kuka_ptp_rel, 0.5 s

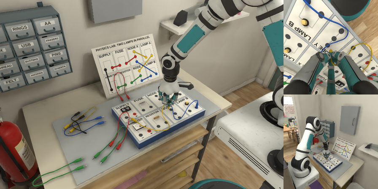R joints -24 29 119 -4 34 -53, 473 175 111, -1 -5 -100, 17 98 -5, 2, tips 0 -7 147, 8 -1 146, 6 8 148, -5 10 148, -9 -2 147. Torso joints 729. Base. Camera -129 710 811, 66 -41 -63, -52 -85 1

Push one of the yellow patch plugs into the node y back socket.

PTP_REL {A1 1.76, A2 -0.81, A3 2.02, A4 -0.28, A5 -1.27, A6 -1.47}
GRIP(0.0)
SET_thumb({thumb_x 0.0, thumb_y -8.3, thumb_z 1.9})
SET_middle({middle_x 1.8, middle_y 8.4, middle_z 3.4})
SET_ring({ring_x -4.8, ring_y -4.6, ring_z -1.1})
SET_little({little_x -7.6, little_y -6.3, little_z 4.4})
